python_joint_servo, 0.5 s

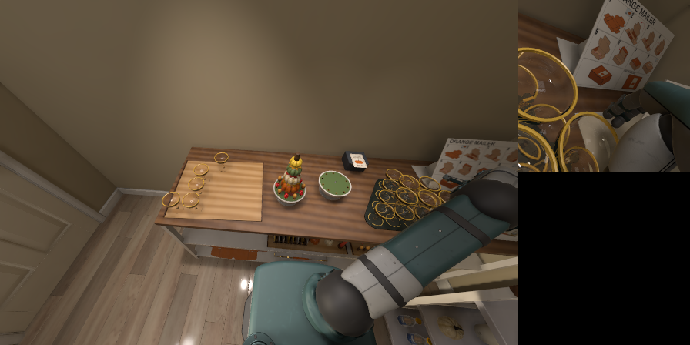R joints 56 55 63 25 -8, 485 -609 213, -7 -6 -100, 65 -76 0, 96, tips 15 -10 123, 21 104 125, 4 103 125. Torso joints 671. Base. Camera 16 180 858, 63 6 -77, 10 -99 0
arm.servo_j([0.975, 0.963, 1.102, 0.428, -0.145])
arm.gripper.move(0.096)
arm.move_thumb(0.015, -0.010, 0.123)
arm.move_index(0.021, 0.104, 0.125)
arm.move_middle(0.004, 0.103, 0.125)
torso.move(0.671)
base.move(0.000, 0.000, 0.000)

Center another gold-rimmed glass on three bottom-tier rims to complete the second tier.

arm.servo_j([0.879, 0.803, 1.263, 0.419, -0.096])
arm.move_thumb(0.015, -0.010, 0.124)
